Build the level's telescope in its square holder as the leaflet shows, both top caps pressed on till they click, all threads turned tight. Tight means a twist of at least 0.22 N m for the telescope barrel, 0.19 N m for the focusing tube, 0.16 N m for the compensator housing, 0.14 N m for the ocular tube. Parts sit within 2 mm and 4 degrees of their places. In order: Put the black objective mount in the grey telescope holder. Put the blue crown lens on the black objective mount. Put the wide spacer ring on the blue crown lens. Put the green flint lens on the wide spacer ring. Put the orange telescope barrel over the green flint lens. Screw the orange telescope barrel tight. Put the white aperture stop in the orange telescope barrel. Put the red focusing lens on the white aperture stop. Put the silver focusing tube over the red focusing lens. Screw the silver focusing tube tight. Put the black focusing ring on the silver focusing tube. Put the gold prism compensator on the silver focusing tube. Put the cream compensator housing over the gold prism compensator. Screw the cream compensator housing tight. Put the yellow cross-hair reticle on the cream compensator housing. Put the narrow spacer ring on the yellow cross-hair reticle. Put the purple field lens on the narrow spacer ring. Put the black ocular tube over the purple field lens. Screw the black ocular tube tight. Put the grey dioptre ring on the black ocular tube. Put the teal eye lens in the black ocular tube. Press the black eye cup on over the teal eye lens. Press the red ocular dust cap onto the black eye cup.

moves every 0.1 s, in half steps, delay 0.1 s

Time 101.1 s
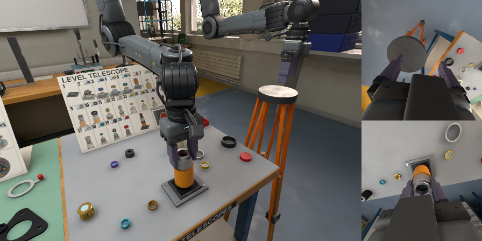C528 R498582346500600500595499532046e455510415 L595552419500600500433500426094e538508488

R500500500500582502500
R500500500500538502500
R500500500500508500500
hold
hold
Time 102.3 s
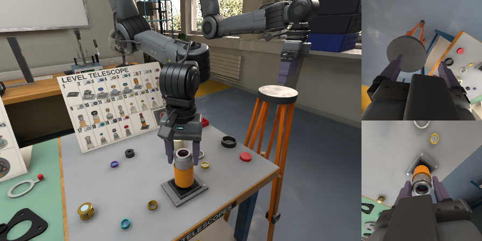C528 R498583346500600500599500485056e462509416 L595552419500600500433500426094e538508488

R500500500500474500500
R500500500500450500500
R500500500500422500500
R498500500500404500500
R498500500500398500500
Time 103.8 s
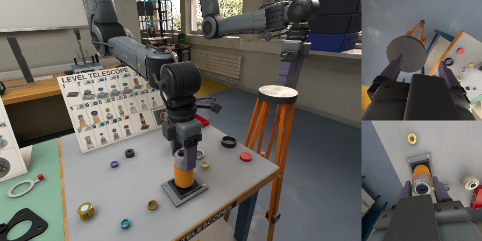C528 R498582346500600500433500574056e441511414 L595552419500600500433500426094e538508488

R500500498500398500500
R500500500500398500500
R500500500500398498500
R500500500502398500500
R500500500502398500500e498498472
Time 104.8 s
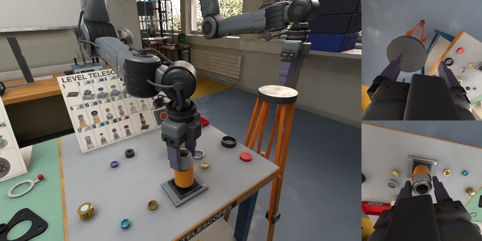C528 R498583346500600500457500410056e437510401 L595552419500600500433500426094e538508488

R500500500500398498500
R500500500502398500500
R500500498502398500500
R502500500502398500500
R500500500500398500500
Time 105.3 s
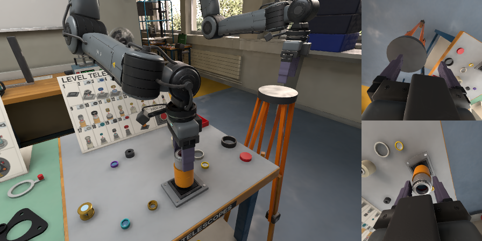C528 R498582346500600500551500414056e433506385 L595552419500600500433500426094e538508488

R500500500500398500500
R500500500502398500500
R500500500502398500500e491476455
R500500500500420500500
R500500502500462498500
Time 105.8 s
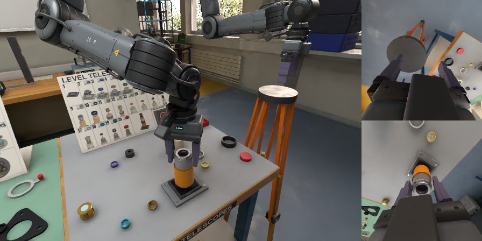C528 R498583346500600500599500485056e430500374 L595552419500600500433500426094e538508488

hold
hold
R500500498500502500480
hold
hold
hold
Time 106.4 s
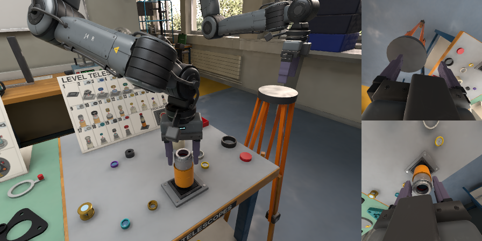C528 R498583346500600500600500502056e429499372 L595552419500600500433500426094e538508488

hold
hold
R500500500500508500500
R500502500500524500500
R500504500500550500500
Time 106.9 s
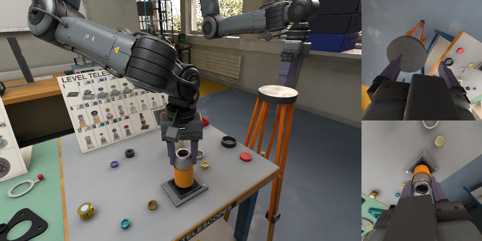C528 R498583346500600500600500497046e429500373 L595552419500600500433500426094e538508488

R500504500500582500500
R500504500500604500500e513528551
R500504500500610500500
R500504500500610500500
R500504500500610500500
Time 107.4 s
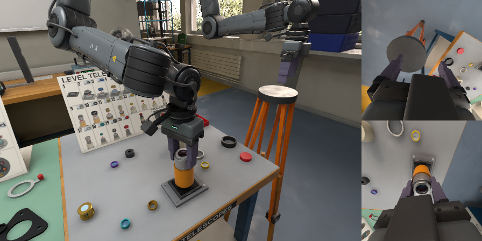C528 R498583346500600500564500423046e433506385 L595552419500600500433500426094e538508488

R500504500500610500500e518522567
R500504500500610500500
R500504500500610500500
R500504500500610500500
R500504500500610500500
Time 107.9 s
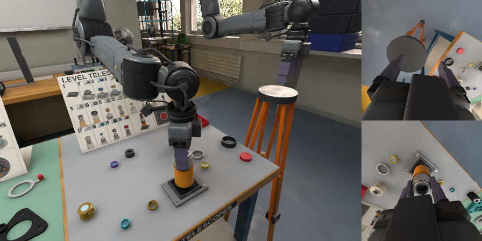C528 R498583346500600500467500405046e438510402 L595552419500600500433500426094e538508488

R500504500500610500500
R500504500498610500500
R500504500498610500500
R500504500500610500500
R500504500500610500500
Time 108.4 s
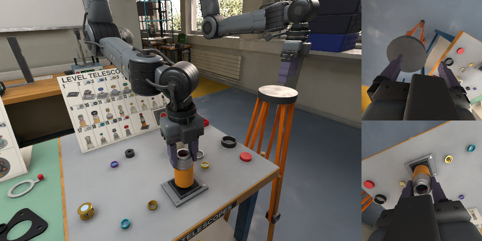C528 R498583346500600500402500479046e439511411 L595552419500600500433500426094e538508488

R500504500500610500500
R500504500500610500500
R500504500500610500500
R500504500500610500500
R500502500500610500500
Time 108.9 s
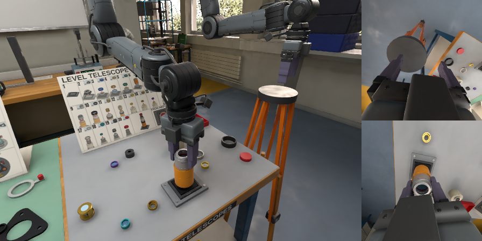C528 R498583346500600500432500573046e442511414 L595552419500600500433500426094e538508488

R500502500500610500500
R500502500500610500500e516500503
R500502500500610500500
R500502500500610500500
R500502500500608500500
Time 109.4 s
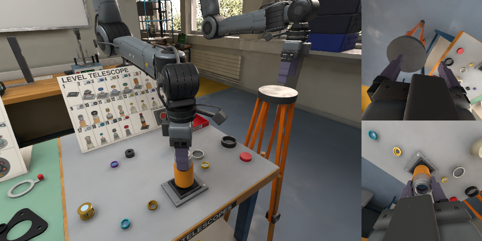C528 R498583346500600500529500596046e447511415 L595552419500600500433500426094e538508488

R500502500500608500500
R500502500500608500500e538496500
R500502502500598500500
R500502502500578500500
R500502502500552500500
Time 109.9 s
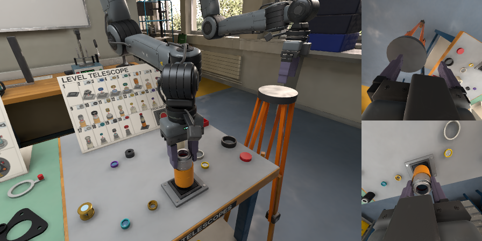C528 R498583346500600500595500532046e457510415 L595552419500600500433500426094e538509488

R500502502500526500500
hold
hold
R500502500502502500511
hold
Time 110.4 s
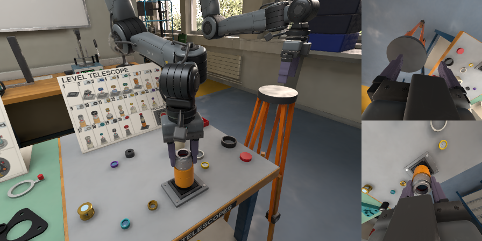C528 R498583346500600500599500516046e459510416 L595552419500600500433500426094e538508488

R500502500500502500500
hold
hold
hold
R500490500
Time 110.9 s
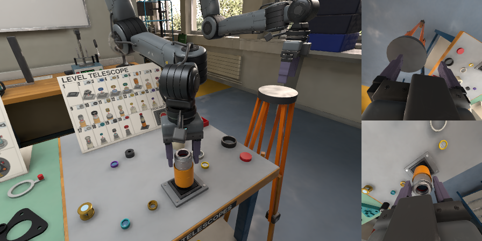C528 R498583346500600500599500515057e459510415 L595552419500600500433500426094e538509488

R500476500
R502456500500496500500
R510436505500490500500e425508443
R521438521500480500504
R533458546502466500500
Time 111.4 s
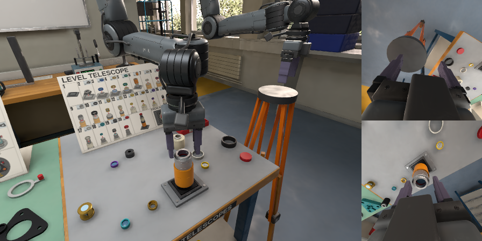C528 R500572347500600499598500520057e445511405 L595552419500600500433500426094e538508488

R552486565502456500508
R561510574502450500500
R563528576502448500512
R563540574500448498500
R549532555500460498500e525500552
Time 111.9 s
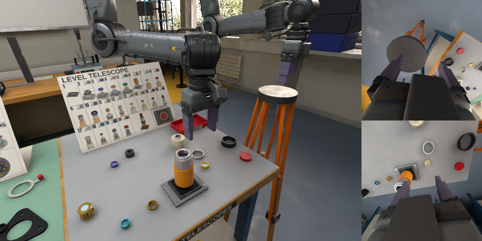C528 R514573365499600500580500560069e448511411 L595552419500600500433500426094e538508488

R522514527500480498500e499502522
R502502502e484502505
Re482502503
R506504506500496500503
R528522534500476500500
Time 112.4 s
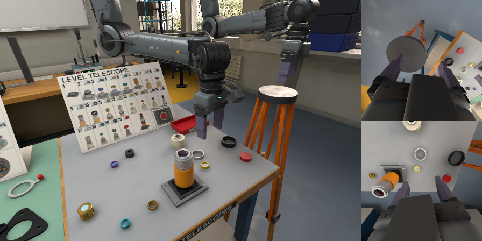C528 R519576371500600500571500571069e447511414 L595552419500600500433500426094e538509488

R552538559500458500500
R561544574500448500500
R562544570500448498500
R558546568500450498500e533492516
R554546564500452498500
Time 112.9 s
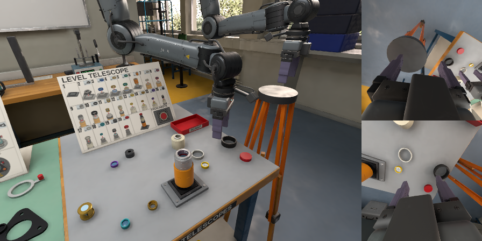C528 R531585385500600500540500592072e455510420 L595552419500600500433500426094e538509488

R543544551500458498500e528494500
R534540538500468500500e521496491
R517532521500480500500e513498489
R506520506e504498494
R498510500500498498500
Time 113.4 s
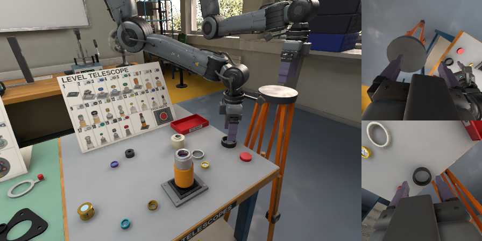C528 R542597398500600500506500600072e462509419 L595552419500600500433500426094e538508488

hold
hold
R500502500
R500512500
R500522498
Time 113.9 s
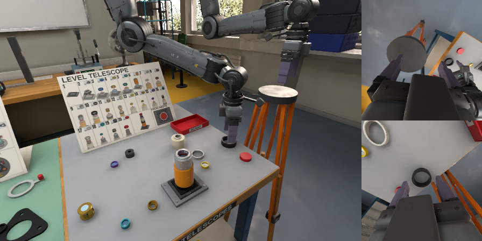C528 R542599398501600500506500600072e462509419 L595552419500600500433500426094e538508488

R500530498e511498487
R500532498e511498481
R498526498e511498487
R500516500e508498495
Re506500498
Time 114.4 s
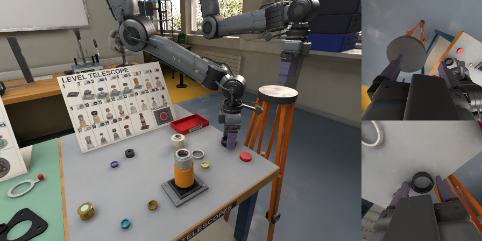C528 R542606397500600500506500600072e465508416 L595552419500600500433500426094e538508488

R500502500
hold
R500500502500500500481
hold
R500500500
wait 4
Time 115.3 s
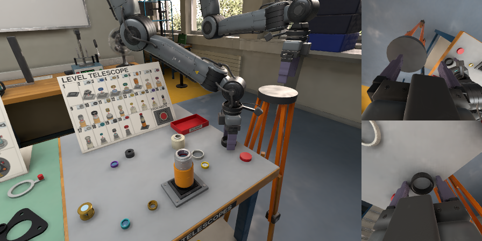C528 R542606398500600500506500600072e465508416 L595552419500600500433500426094e538508488

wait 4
R500500500500500500496
hold
hold
R498486498
R494470494500496500500e483506511
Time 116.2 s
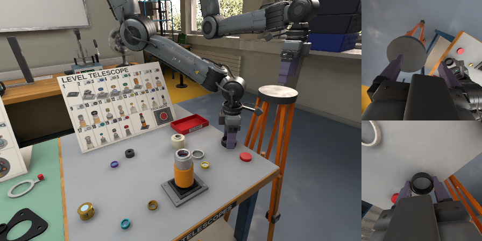C528 R542605397501600500506500600056e464508416 L595552419500600500433500426094e538508488

R481458479500484502500
R470450466500474502500
R459450451500468500500
R453452447500464500500
R451452445500464500500
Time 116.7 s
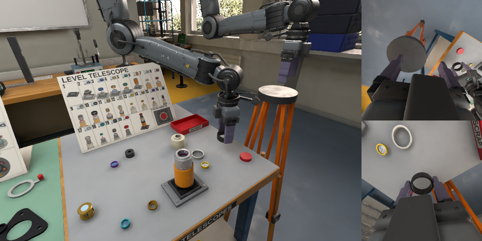C528 R533592388501600500482500598056e451511414 L595552419500600500433500426094e538508488

R452454441500464500500
R450456441500464502500
R450456441500464502500
R452456443500464500500
R450458443500464500500
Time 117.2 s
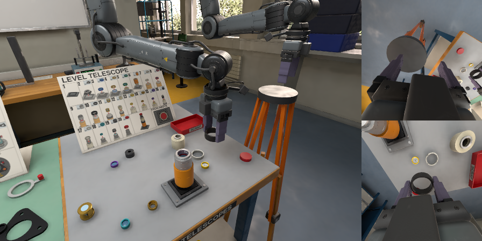C528 R520580371501600500449501586056e440511414 L595552419500600500433500426094e538508488

R450458443500464502500
R450458441500464502500
R452458441500466500500
R452460441500466500500
R453468445500468500500
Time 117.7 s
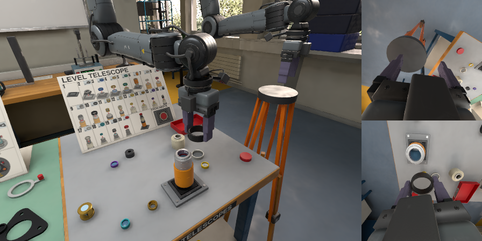C528 R506568355501600500424501564056e440511417 L595552419500600500433500426094e538508488

R455480449500470502500
R464498460500476502500
R478514473500482500500
R489522487500488500500
R496520496500494500500
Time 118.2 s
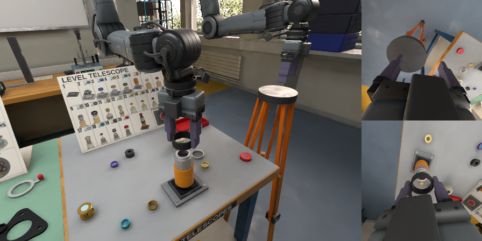C528 R498568346500600500412500547056e442511416 L595552419500600500433500426094e538508488

R500512498
hold
hold
hold
R500512500
R500524500
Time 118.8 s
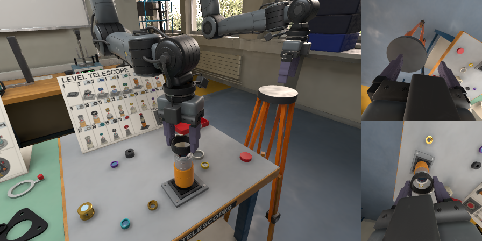C528 R498570346501600500412501547056e442511415 L595552419500600500433500426094e538508488

R500526500
R500522502
R500522500
R500522500
R500520500
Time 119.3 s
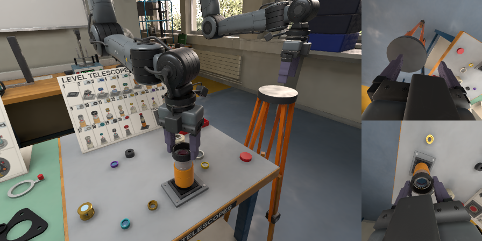C528 R498576346501600500412500547056e440511414 L595552419500600500433500426094e538508488

R500520500
R500520500
R500520500e493500484
R500516500e493500484
R500514500500498500500e497500492
